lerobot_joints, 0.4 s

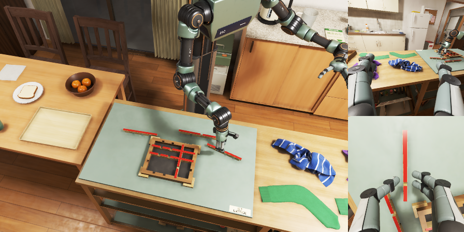R joints 10 15 92 19 -92 59, 507 -303 80, 16 8 -98, 53 -85 2, 26, tips 0 -22 145, 12 21 147, -12 21 146. L joints 17 40 65 122 -74 -1, 589 347 283, 52 -85 -11, -85 -52 1, 126, tips 0 75 145, 12 -74 147, -12 -74 147. Torso joints 826. Base. Camera 980 -907 1290, -51 32 -80, 53 85 0
{"right_j1.pos": 9.9, "right_j2.pos": 14.6, "right_j3.pos": 91.8, "right_j4.pos": 19.4, "right_j5.pos": -92.2, "right_j6.pos": 58.8, "right_grip.pos": 20, "right_thumb_x.pos": 0.0, "right_thumb_y.pos": -22.0, "right_thumb_z.pos": 145.3, "right_index_x.pos": 11.5, "right_index_y.pos": 20.6, "right_index_z.pos": 146.6, "right_middle_x.pos": -11.5, "right_middle_y.pos": 20.7, "right_middle_z.pos": 146.3, "left_j1.pos": 16.6, "left_j2.pos": 39.9, "left_j3.pos": 65.3, "left_j4.pos": 122.2, "left_j5.pos": -74.0, "left_j6.pos": -0.7, "left_grip.pos": 100, "left_thumb_x.pos": 0.0, "left_thumb_y.pos": 75.1, "left_thumb_z.pos": 145.4, "left_index_x.pos": 11.5, "left_index_y.pos": -74.1, "left_index_z.pos": 146.5, "left_middle_x.pos": -11.5, "left_middle_y.pos": -74.1, "left_middle_z.pos": 146.5, "t1.pos": 826.1, "forward.pos": 0.0, "left.pos": 0.0, "turn_left.pos": 0.0}

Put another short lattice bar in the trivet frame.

{"right_j1.pos": 9.1, "right_j2.pos": 13.7, "right_j3.pos": 89.5, "right_j4.pos": 18.3, "right_j5.pos": -90.0, "right_j6.pos": 60.3, "right_grip.pos": 20, "right_thumb_x.pos": 0.0, "right_thumb_y.pos": -22.1, "right_thumb_z.pos": 145.3, "right_index_x.pos": 11.5, "right_index_y.pos": 20.9, "right_index_z.pos": 146.0, "right_middle_x.pos": -11.5, "right_middle_y.pos": 20.8, "right_middle_z.pos": 146.2, "left_j1.pos": 16.6, "left_j2.pos": 39.9, "left_j3.pos": 65.4, "left_j4.pos": 122.2, "left_j5.pos": -73.9, "left_j6.pos": -0.7, "left_grip.pos": 100, "left_thumb_x.pos": 0.0, "left_thumb_y.pos": 75.2, "left_thumb_z.pos": 145.4, "left_index_x.pos": 11.5, "left_index_y.pos": -74.1, "left_index_z.pos": 146.5, "left_middle_x.pos": -11.5, "left_middle_y.pos": -74.1, "left_middle_z.pos": 146.5, "t1.pos": 826.2, "forward.pos": -0.2, "left.pos": 0.0, "turn_left.pos": 0.0}
